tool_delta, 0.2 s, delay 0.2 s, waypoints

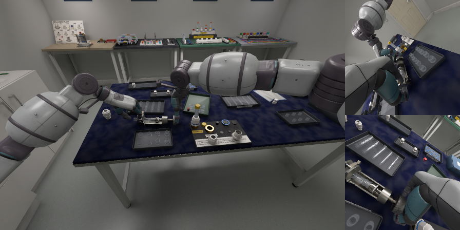R 23 468 539, 1 92 -38, 0 38 92, 37, tips 23 14 153, 22 88 155, 9 56 79. L -198 446 515, 12 95 28, -99 13 -3, 17, tips 21 -32 153, 22 -85 155, 9 -55 93. Base. Head -1 40. Camera 506, 0 64 77, 100 0 0

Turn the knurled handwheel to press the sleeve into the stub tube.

R501501505464501500503t500499500i499503500m500500500 L505502521496502501501t500500499i501499500m500500500 B500501500 E499500
